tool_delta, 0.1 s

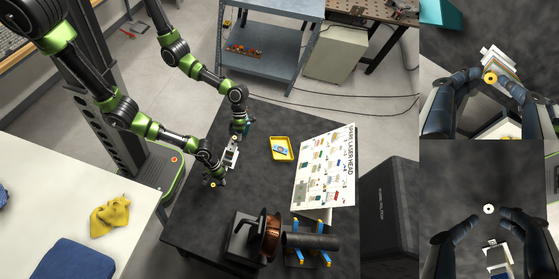R 56 992 425, -3 100 2, -82 -3 57, 36, tips 0 -27 146, 12 26 146, -12 26 146. L 156 887 618, -2 100 4, 21 5 -98, 30, tips 0 24 146, 12 -23 147, -12 -23 147. Base. Camera 1054, 3 83 56, 100 -4 0

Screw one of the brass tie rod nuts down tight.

R500500500500500500501t500500500i500500500m500500500 L501503501497500453499t500500500i500500500m500500500 B500500500
